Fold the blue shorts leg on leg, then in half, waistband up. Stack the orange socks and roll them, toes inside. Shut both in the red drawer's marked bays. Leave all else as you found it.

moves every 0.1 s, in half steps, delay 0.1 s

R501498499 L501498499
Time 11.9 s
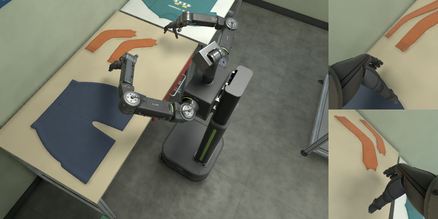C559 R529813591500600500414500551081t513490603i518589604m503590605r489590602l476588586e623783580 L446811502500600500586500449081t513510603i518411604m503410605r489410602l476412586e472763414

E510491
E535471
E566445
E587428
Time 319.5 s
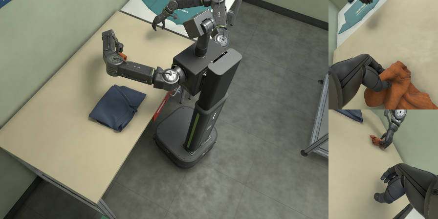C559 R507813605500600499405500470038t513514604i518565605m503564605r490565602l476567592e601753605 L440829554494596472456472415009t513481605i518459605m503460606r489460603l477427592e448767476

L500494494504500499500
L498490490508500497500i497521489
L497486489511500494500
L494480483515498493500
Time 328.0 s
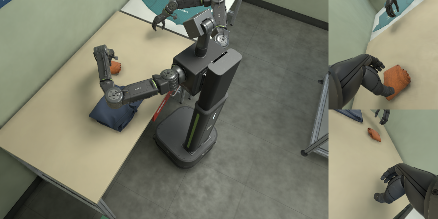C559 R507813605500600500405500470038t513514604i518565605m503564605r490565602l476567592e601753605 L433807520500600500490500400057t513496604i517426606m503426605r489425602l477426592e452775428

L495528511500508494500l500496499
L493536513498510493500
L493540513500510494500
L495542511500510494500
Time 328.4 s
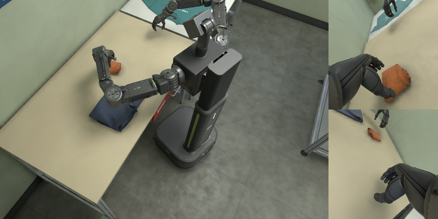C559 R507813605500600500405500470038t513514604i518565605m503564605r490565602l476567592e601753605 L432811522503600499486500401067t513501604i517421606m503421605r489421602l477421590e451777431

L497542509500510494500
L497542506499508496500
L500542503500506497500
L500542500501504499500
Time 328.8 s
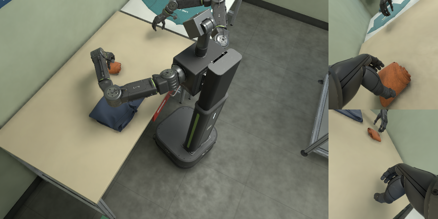C559 R507813605500600500405500470038t513514604i518565605m503564605r490565602l476567592e601753605 L431819524506600499480500402067t513501604i517421606m503421605r489421602l477421590e450780434

L501542499
L501542499
L501540499503500500500e500508503
L503530500e501504499
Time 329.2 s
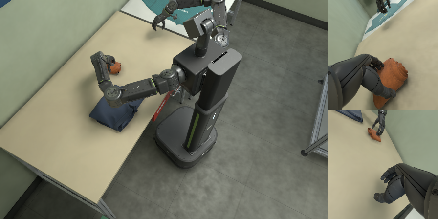C559 R507813605500600500405500470038t513514604i518565605m503564605r490565602l476567592e601753605 L431826524507600499478501402067t513501604i517421606m503421605r489421602l477421590e450782434

L501520499
L503510497
L501506499
hold
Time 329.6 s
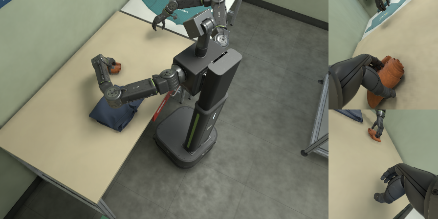C559 R507813605500600500405500470038t513514604i518565605m503564605r490565602l476567592e601753605 L431831524507600501478502402067t513501604i517421605m503421605r489421602l477421590e450783434

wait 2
Li501500500m501500500
hold
Lt500494500i500504500m500505500r500504500l499505501
hold
Lt500494500i500505500m499505500r500505500l500505501
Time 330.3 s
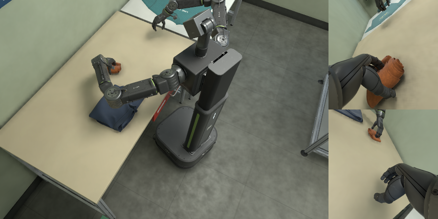C559 R507813605500600500405500470038t513514604i518565605m503564605r490565602l476567592e601753605 L431831524507600501478502402066t513500604i518421605m504421605r489421602l477423591e450783434

L503500497t500495500i500505500m500505500r500505500l500502500
Lt500495500i500505500m500505500r500505500l499500499
Lt500495500i500505500m500505500r500505500l499499499
Lt500495500i500505500m500505500r500505500l499498498
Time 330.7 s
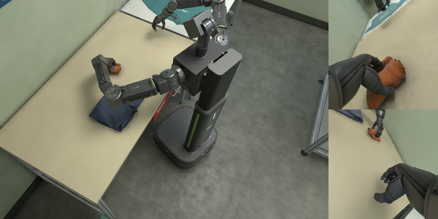C559 R507813605500600499405500470038t513514604i518565605m503564605r490565602l476567592e601753605 L431831524507600501478502402053t513493604i518427605m503427605r489427602l478431593e450783434

Lt500495500i500505500m500505500r500505500
Lt500496500i500505500m500505500r500505500l500497499
Lt500496500i500505500m500505500r500505500l500494499
Lt500496500i500505500r500505500
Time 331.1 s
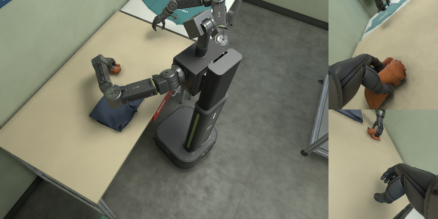C559 R507813605500600500405500470038t513514604i518565605m503564605r490565602l476567592e601753605 L431831524507600501478502402043t513488604i518432605m504432605r489433602l477429592e450783434

Lt500496500i500505500m500504500r500505500
Lt500496500i500505500m500504501r500505500
Lt500496500i500505500m500504501r500505500
Lt500496500i500505500m500504500r500506500
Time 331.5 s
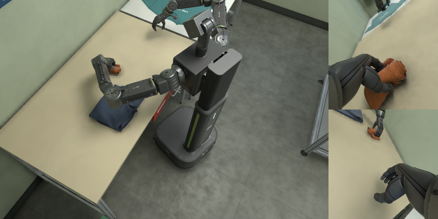C559 R507813605500600500405500470038t513514604i518565605m503564605r490565602l476567592e601753605 L431831524507600501478502402036t513485605i518436605m504436605r489438602l477425591e450783434

Lt500496500i500506500m500505500r500506500
Lt500495500i500506500m500505500r500506500
Li500506500m500505500r500506499
Lt499495500i500507500m500505500r500507499
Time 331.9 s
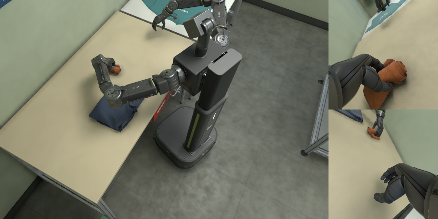C559 R507813605500600499405500470038t513514604i518565605m503564605r490565602l476567592e601753605 L431831524507600501478502402030t513483605i518441606m504441605r489443603l477425591e450783434

Lt499494500i500508500m500505500r500506499
Lt499493499i500508499m500505500r500506500
Lt500495499i500509499m500505500r500506500
Lt500498499i500510499m500506500r500506500
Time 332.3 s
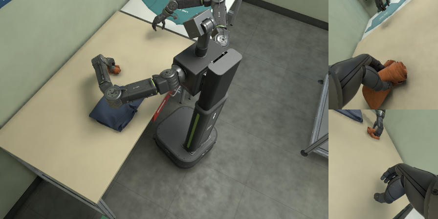C559 R507813605500600500405500470038t513514604i518565605m503564605r490565602l476567592e601753605 L431831524507600501478502402023t513482605i518446606m504446606r489449602l477425591e450783434

Lm500506500r500507499
Li499510498m500506499r500507499
L501502499t499497499i499507498m500506499r501507499
Li500504499m500506500r501507499
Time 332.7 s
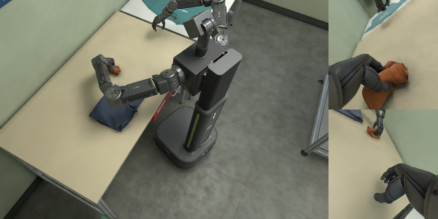C559 R508813605500600499405500470038t513514604i518565605m503564605r490565602l476567592e601753605 L431831524507600501478502402021t513485605i518452607m504451606r489455603l477425591e450783434

Lt499496500m500505500
Lt500496500m500506500
Lm500507499
Lt499492499i499504499m500502499l500501500
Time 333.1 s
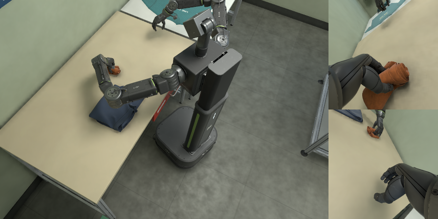C559 R508813605500600499405500470038t513514604i518565605m503564605r490565602l476567592e601753605 L431831524507600501478502402021t513488605i518454606m503456606r489459603l477425591e450783434

Lt499486498i499507498m500503498
Lt500480497i499509497m500504497l500502500
Lt500480496i499510496
Lt500481496m501505497l500502500
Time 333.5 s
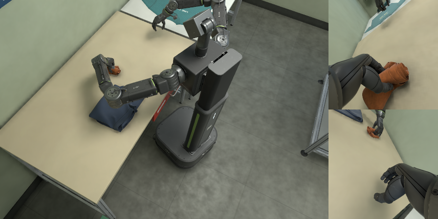C559 R507813605500600500405500470038t513514604i518565605m503564605r490565602l476567592e601753605 L431831524507600500478502402016t514486605i518456606m503457606r489460603l477426591e450783434

Lm501505498
Lt500482496l500502500
hold
Ll500502500
L500500497
Li499510496
Lm500506497l500501500
Lt500482496
L503500497l500502500
hold
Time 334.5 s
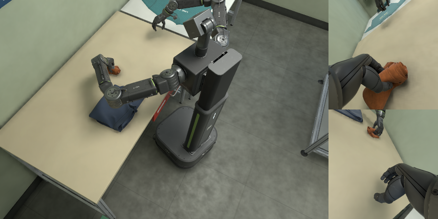C559 R507813605500600499405500470038t513514604i518565605m503564605r490565602l476567592e601753605 L431830524507600500478502402014t514484605i516456606m502458606r489460603l477432592e450783434

hold
Ll500502500
L500500497
hold
Li500511496l500501500
Ll500501500
Lt500481496
Lm502506498l500502500
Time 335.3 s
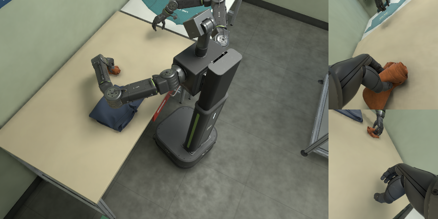C559 R507813605500600500405500470038t513514604i518565605m503564605r490565602l476567592e601753605 L431830523507600500478502402014t514484605i516456606m502458606r489460603l477435591e450782434

L501500496
hold
Lm500507497l500501500
L501500499l500501500
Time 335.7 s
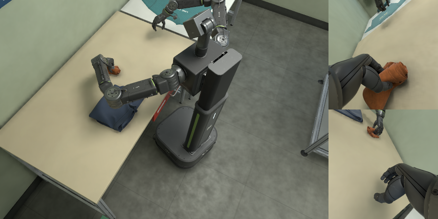C559 R507813605500600499405500470038t513514604i518565605m503564605r490565602l476567592e601753605 L431830523507600500478502402013t514483605i516457606m504458606r489459603l477436591e450782433

Li500511496
Ll500501500
Lt500480496l500501500
Li500511496
R501498499501502501500t500494500i500506500m500506500r500506500l501503500 L501498499l500501500
R501498499501504501500 L501496499m502507497
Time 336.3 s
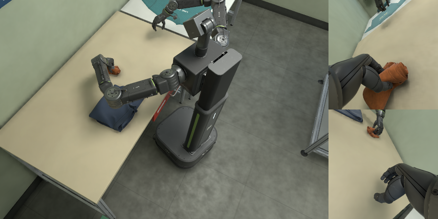C559 R507813605500600500405500470038t513514604i518565605m503564605r490565602l477567592e601753605 L431830523507600500478502402013t514484605i517458606m502459606r489460603l477438591e450782433

R501496499500508503500l501503500 L501492499
R503494500500514506500l500503500 L501486499t500479495l500501500
R504492499499520507500 L503478500
R506490500499526510500e520492497 L504468501
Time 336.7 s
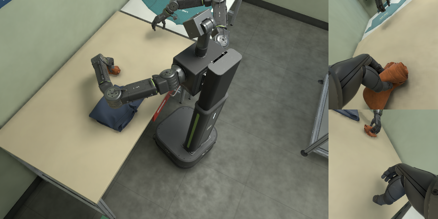C559 R507812605497600500403497476049t512508604i518570605m503570605r490570602l477572592e602752605 L431829523507600500478502402013t514484605i517458605m504459607r489460603l477439591e450782433

R506490500500532511500l500501500e525496497 L503462503l500501500
R506492500500536511500e524502498 L503460503
R506492500499536513500e524502498 L503460503
R507492498499536513500e525508500 L504458501l501501500
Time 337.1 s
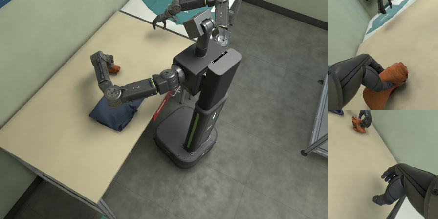C559 R508811605491600501401491495050t513508604i518570605m503570605r490571602l477573592e606751605 L431823524507600500478502402012t514484605i517458605m504459607r489460603l476440591e450781434

R507494498500536514500e524514501 L504458501
R508496497505536515500e523524502 L504456501
R507496498506534517500e520526502 L504456501
R506496497507534518500 L506456500
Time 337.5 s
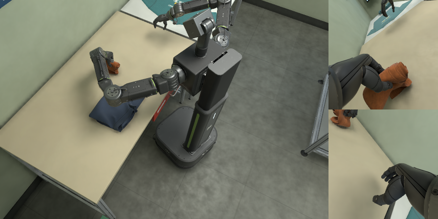C559 R509810605484599505403483516050t513508604i518571605m503570605r490571602l477573592e611753604 L431815524507600500478502402012t514484605i517458605m504459607r489460603l477441591e450779434

R507496498507534518500 L507456498
R507496498510534518500 L508456497
R507496498510534518500 L508456497
R506496497510534518500 L510454496
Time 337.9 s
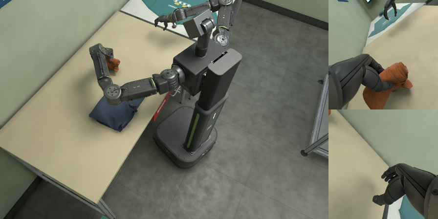C559 R509810605475596514410472534050t513508604i518571605m503570605r490571602l477573592e614758605 L432808524507600500478502402012t514484605i517458605m504459607r489460603l477441591e449777434

R506498497507534518500 L510454496
R507498498507534518500 L513454496
R507498498509534517500 L513456496
R508498497509532517500 L514456494
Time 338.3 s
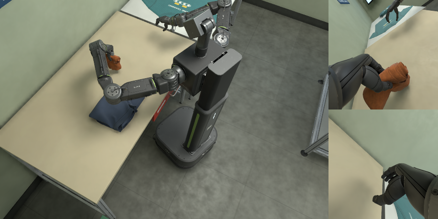C559 R510809606469592524423461550050t513508604i518571605m503570605r490571602l477573592e613763606 L434800523507600500478502402012t514484605i517458605m504459607r489460603l477441591e449775434

R508500497507530515500e475510506 L511458494
R507500498506526514500e473502505 L511464494
R504500499504520510500 L510472496
R504500499504512507500 L507480496
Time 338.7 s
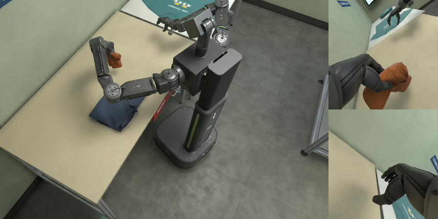C559 R511809606466588534437452561050t513508604i518571605m503570605r490571602l477573592e609765607 L435793523507600500478502402012t514484605i517458605m504459607r489460603l477441591e449773434

R503500497503508503500 L504488499
R503500497501504501500
hold
hold
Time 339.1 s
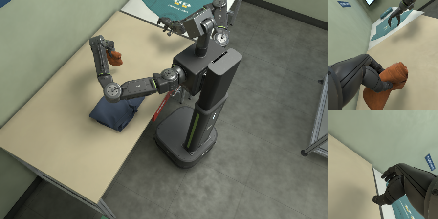C559 R511809606466586537441450563050t513508604i518571605m503570605r490571602l477573592e607765607 L436792522507600500478502402012t514484605i517458605m504459607r489460603l477441591e449772434

R503498500
hold
hold
R504498501
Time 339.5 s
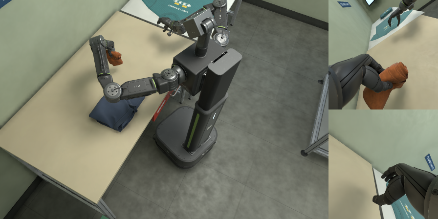C559 R511809606466586537441450563050t513508604i518571605m503570605r490571602l477573592e607765607 L436792522507600500478502402012t514484605i517458605m504459607r489460603l477441591e449772434

hold
hold
hold
hold
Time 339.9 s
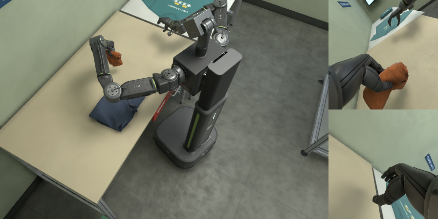C559 R511809606466587537441450563050t513508604i518571605m503570605r490571602l477573592e607765607 L436792522507600500478502402012t514484605i517458605m504459607r489460603l477441591e449772434

hold
hold
hold
hold
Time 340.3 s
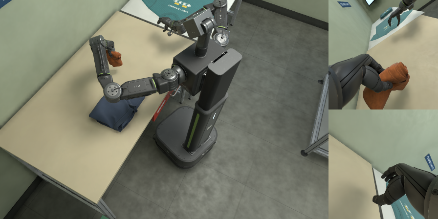C559 R511809606466587537441450563050t513508604i518571605m503570605r490571602l477573592e607765607 L436792522507600500478502402012t514484605i517458605m504459607r489460603l477441591e449772434

hold
hold
hold
hold
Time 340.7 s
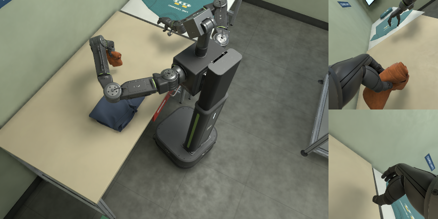C559 R511809606466587537441450563050t513508604i518571605m503570605r490571602l477573592e607765607 L436792522507600500478502402012t514484605i517458605m504459607r489460603l477441591e449772434

hold
hold
hold
hold
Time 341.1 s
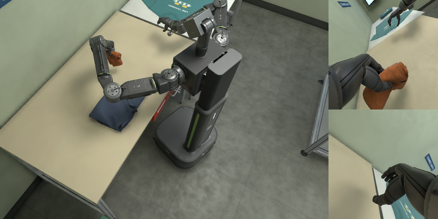C559 R511809606466587537441450563050t513508604i518571605m503570605r490571602l477573592e607765607 L436792522507600500478502402012t514484605i517458605m504459607r489460603l477441591e449772434

hold
hold
B498500501
B493501503
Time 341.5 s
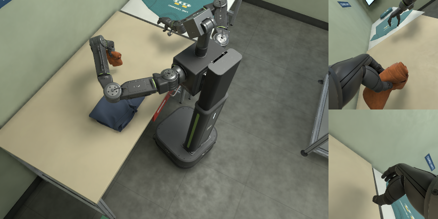C559 R511809606466587537441450563050t513508604i518571605m503570605r490571602l477573592e607765607 L436792522507600500478502402012t514484605i517458605m504459607r489460603l477441591e449772434

B485503506
B476505509
R503496494 B468507513
B460508516
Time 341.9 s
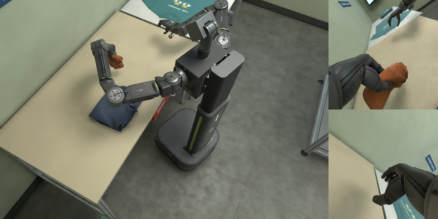C559 R513809598465587536439450562050t513508604i518571605m503570605r490571602l477573592e609765602 L439792513507600500480502402012t514484605i517458605m504459607r489460603l477441591e454772427

B453509519
B447510521
B442511523
B438511525
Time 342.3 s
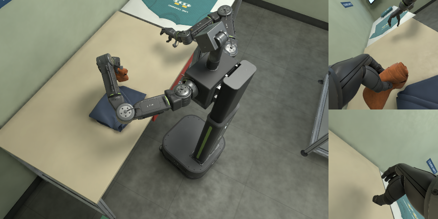C559 R517809579463587534436450558050t513508604i518571605m503570605r490571602l477573592e613765587 L448792491507600501485502401012t513484605i517458605m504459607r489460603l477441591e468772403

B435512527
B432512528
B431512528
B431512527
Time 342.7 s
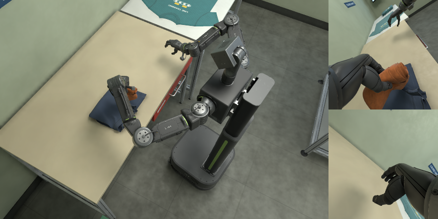C559 R527809547460587531431450552050t513508604i518571605m503570605r490571602l477573592e621765567 L466792452507600502494502400012t513484605i517458605m504459607r489459603l477441591e490772372

B432513527
B434512527
B438511525
B442511523
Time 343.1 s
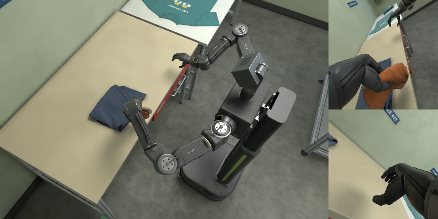C559 R539809518458586527427450547050t513508604i518571605m503570605r490571602l477573592e630765546 L486792419507600502502502400012t513484605i517458605m504459607r489459603l477441591e517772341

L502498503 B447510521
B454509519
B461507516
B468506513
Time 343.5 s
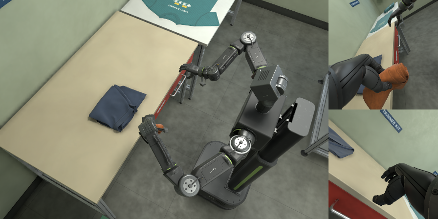C559 R549809498456586525424450542050t513508604i518571605m503570605r490571602l477573592e639765529 L502792395507600503509502400012t512484605i517458605m504459607r489459603l477441591e539772318

B475505510
B484503507
B493501503
hold
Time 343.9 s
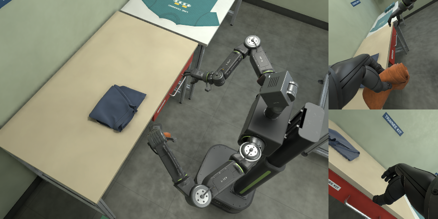C559 R554809489455586524423450540050t513508604i518571605m503570605r490571602l477573592e644765522 L510792385507600503511502401012t512484605i517458605m504459607r489459603l477441591e551772307

hold
hold
hold
hold
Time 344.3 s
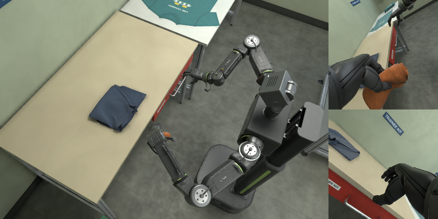C559 R553809490456587523423450540050t513508604i518571605m503570605r490571602l477573592e644765522 L510792386507600503511502401012t512483605i517458605m504459607r489459603l477441591e551772307

hold
hold
hold
hold
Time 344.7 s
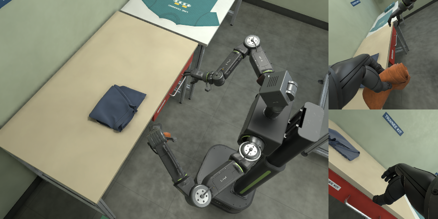C559 R554809489456587523423450540050t513508604i518571605m503570605r490571602l477573592e644765522 L510792386507600503511502401012t512483605i517458605m504459607r489459603l477441591e551772307

hold
hold
hold
hold
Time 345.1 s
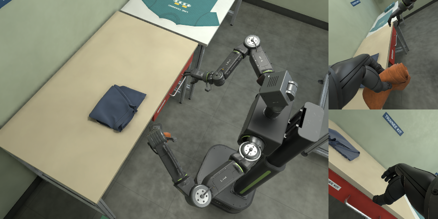C559 R554809489456587523423450540050t513508604i518571605m503570605r490571602l477573592e644765522 L510792386507600503511502401012t512483605i517458605m504459607r489459603l477441591e551772307

hold
hold
hold
hold
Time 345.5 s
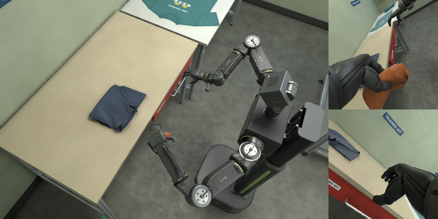C559 R554809489456587523423450540050t513508604i518571605m503570605r490571602l477573592e644765522 L510792386507600503511502401012t512483605i517458605m504459607r489459603l477441591e551772307

hold
hold
hold
hold
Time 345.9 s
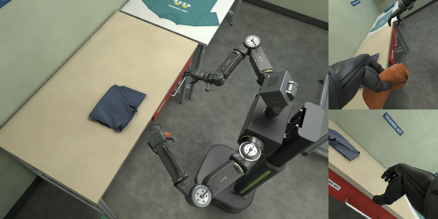C559 R554809489456587523423450540050t513508604i518571605m503570605r490571602l477573592e644765522 L510792386507600503511502401012t512483605i517458605m504459607r489459603l477441591e551772307

hold
hold
hold
hold
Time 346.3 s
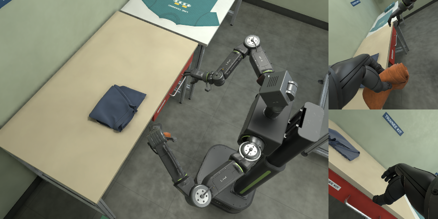C559 R554809489456587523423450540050t513508604i518571605m503570605r490571602l477573592e644765522 L510792386507600503511502401012t512483605i517458605m504459607r489459603l477441591e551772307

hold
hold
hold
R505508504502500504500t500503500i500498500m500499500r500499500l500499500
R506518508504500507500t500506500i500494500m500495500r500495500l500495500
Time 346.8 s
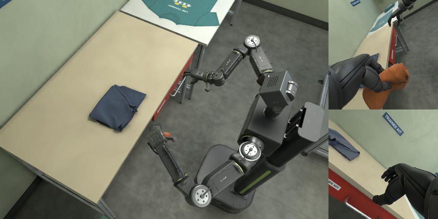C559 R554809489456587523423450540050t513508604i518571605m503570605r490571602l477573592e644765522 L510792386507600503511502401012t512483605i517458605m504459607r489459603l477441591e551772307

R512536514506500512500
R516552519510500520500t500505500i500495500m500495500r500495500l500496500
R519566524512500523500t500502500i500499500m500499500r500496500l500496500
R518572527514500527500t501513498i500494499m500497499
